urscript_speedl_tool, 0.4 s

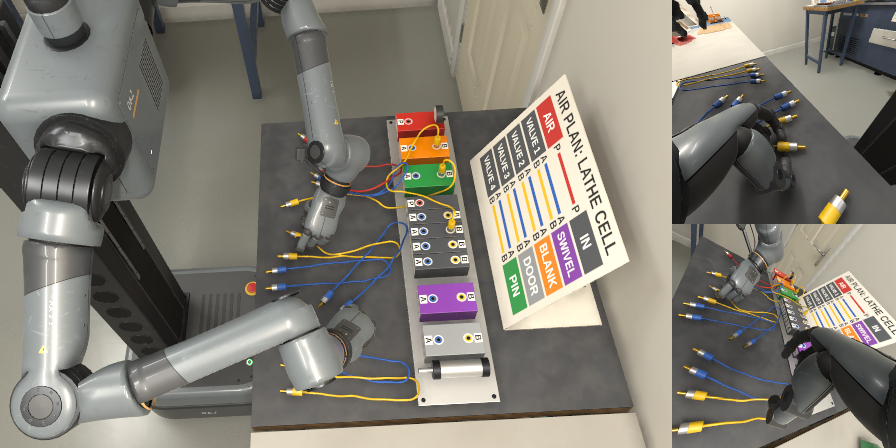R -30 1002 388, -1 100 0, 54 0 84, 39, tips 17 9 116, 27 84 117, 6 44 75, -13 40 67. L -128 1133 697, -45 88 11, 6 -10 99, 12, tips 17 -26 108, 26 -66 108, 6 -44 75, -13 -41 66. Base. Camera 1137, -4 84 54, 100 5 0

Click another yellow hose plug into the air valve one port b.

speedl(in_tool([0.000, 0.000, 0.000, 0.00, 0.00, 0.00]), a=5) # right
rq_move(152) # right
set_thumb([0.000, 0.000, 0.000]) # right
set_index([0.000, 0.000, 0.000]) # right
set_middle([0.000, 0.000, 0.000]) # right
set_ring([0.000, 0.000, 0.000]) # right
speedl(in_tool([-0.004, -0.003, -0.002, -0.09, -0.02, 0.19]), a=5) # left
rq_move(222) # left
set_thumb([0.000, 0.000, 0.000]) # left
set_index([0.000, 0.000, 0.000]) # left
set_middle([0.000, 0.000, 0.000]) # left
set_ring([0.000, 0.000, 0.000]) # left
set_base([0.000, 0.000, 0.000])
